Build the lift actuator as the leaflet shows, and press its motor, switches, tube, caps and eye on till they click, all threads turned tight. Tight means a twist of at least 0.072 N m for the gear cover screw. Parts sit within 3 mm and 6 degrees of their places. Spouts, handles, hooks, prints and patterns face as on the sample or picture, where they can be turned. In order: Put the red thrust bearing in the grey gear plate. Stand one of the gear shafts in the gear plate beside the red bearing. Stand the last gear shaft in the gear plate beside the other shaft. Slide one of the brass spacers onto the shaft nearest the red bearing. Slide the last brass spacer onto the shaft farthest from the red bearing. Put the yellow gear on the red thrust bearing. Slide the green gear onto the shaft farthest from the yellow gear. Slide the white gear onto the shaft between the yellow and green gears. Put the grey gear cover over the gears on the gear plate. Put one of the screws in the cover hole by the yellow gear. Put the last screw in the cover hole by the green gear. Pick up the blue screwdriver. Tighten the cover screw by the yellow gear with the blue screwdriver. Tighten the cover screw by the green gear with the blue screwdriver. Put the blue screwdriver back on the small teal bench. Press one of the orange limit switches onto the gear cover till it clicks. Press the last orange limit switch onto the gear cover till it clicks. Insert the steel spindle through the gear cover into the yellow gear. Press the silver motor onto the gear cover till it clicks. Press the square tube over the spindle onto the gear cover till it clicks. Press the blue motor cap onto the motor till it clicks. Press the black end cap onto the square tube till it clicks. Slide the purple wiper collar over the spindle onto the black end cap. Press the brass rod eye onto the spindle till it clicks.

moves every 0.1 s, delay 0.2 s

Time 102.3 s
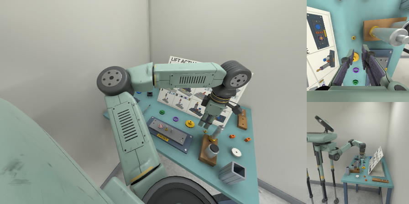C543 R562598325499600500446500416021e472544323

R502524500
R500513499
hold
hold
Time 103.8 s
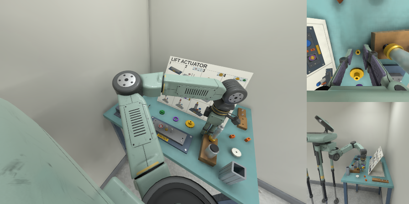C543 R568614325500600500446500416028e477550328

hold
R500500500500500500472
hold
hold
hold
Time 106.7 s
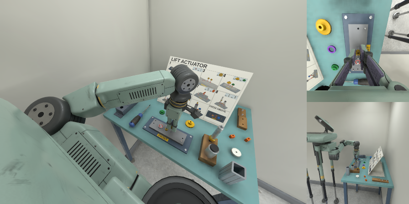C543 R521599322500600500446500416011e436551295

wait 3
R500501500
R500502500
R500504500
R500505501
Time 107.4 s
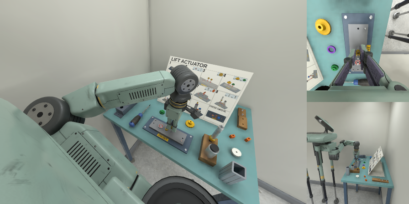C543 R521599321500600500446500416011e436551295

R500505500
R500505500
R500506500
R500506500
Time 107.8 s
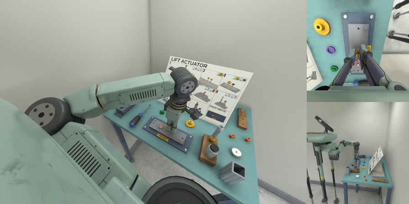C543 R522601322500600500446500416011e436552296

R500505500
R500505500
R500505500
R500506500
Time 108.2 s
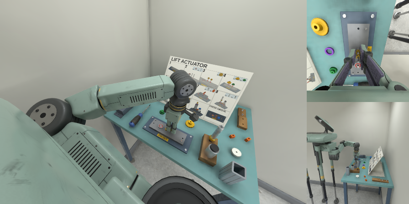C543 R521603322500600500446500416011e436553296

R500506500
R500505500
R500505500
R500505500
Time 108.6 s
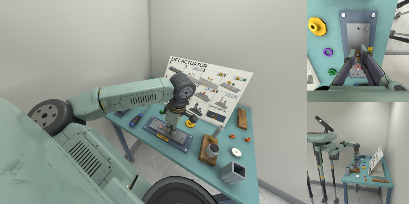C543 R521606322500600499446500416011e435554296

R500506500
R500506500
R500499500
hold
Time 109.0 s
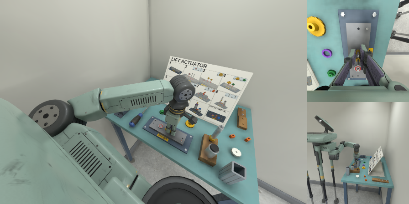C543 R522608322500600500446500416011e435555296

hold
hold
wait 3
R500502500
R500503500500501500500
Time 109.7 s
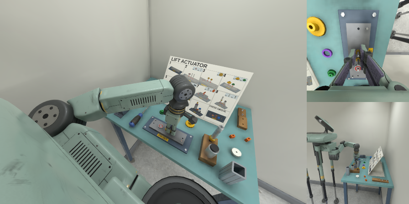C543 R521607322500600500446500416011e435555296

R500504500
R500504500
hold
hold
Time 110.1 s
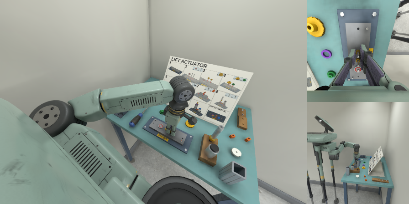C543 R521608322500600500445500416011e435555296

R500501500500500500510
R500500500
hold
hold
hold
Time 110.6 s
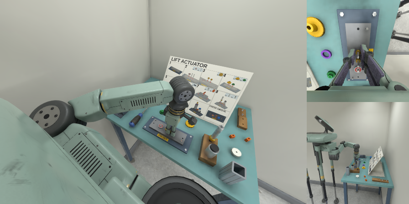C543 R521608321500600500445500416018e435555296

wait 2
R500489500
R501478500
R506467503
R513465507
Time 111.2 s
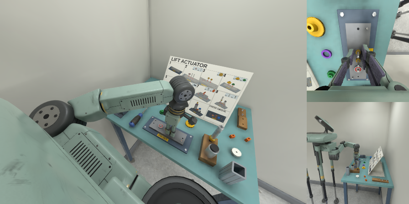C543 R521607321500600500445500416021e435555296

R526481514
R537503520
R541517522
R540520521
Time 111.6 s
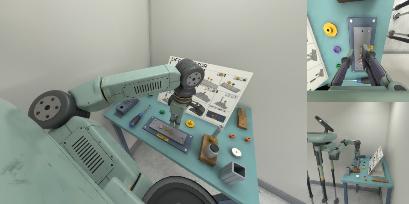C543 R527595325500600500445500416021e441548301

R535518518501499500500
R530516516
R523513513
R516509509
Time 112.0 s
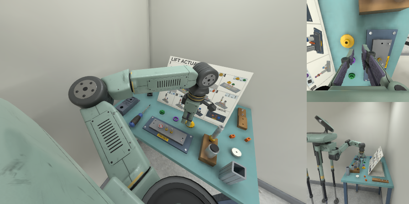C543 R543602333499600499446499416021e455547314

R509505505
hold
hold
hold
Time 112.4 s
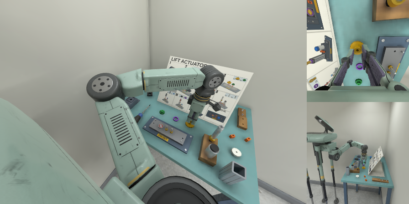C543 R551606337499600500446499416021e462548320

hold
hold
hold
R500507501500500500512
R500513501
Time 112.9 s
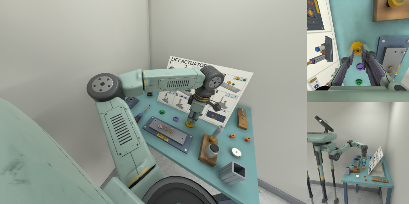C543 R551606337500600500446500416021e462548320

R500515500
R500512500
R500507500
hold
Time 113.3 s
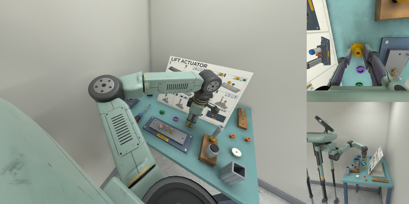C543 R551611337500600500446500416033e462550320

hold
hold
R500500500500500500467
hold
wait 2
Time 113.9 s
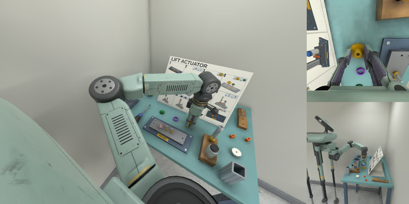C543 R551612337500600500446500416033e462551320

hold
hold
hold
hold
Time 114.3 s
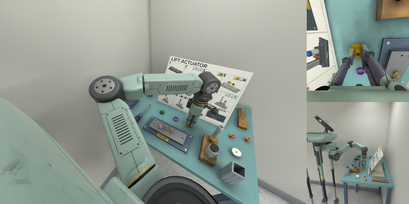C543 R551612337500600500446500416018e462551320

hold
hold
R491495499
R481489497
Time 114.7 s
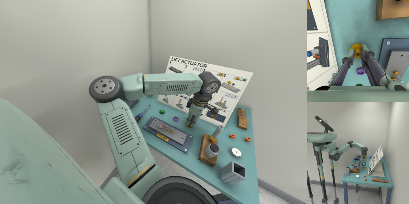C543 R551612337500600500446500416018e462551320

R470483495
R464479493
R459477492
R456476491
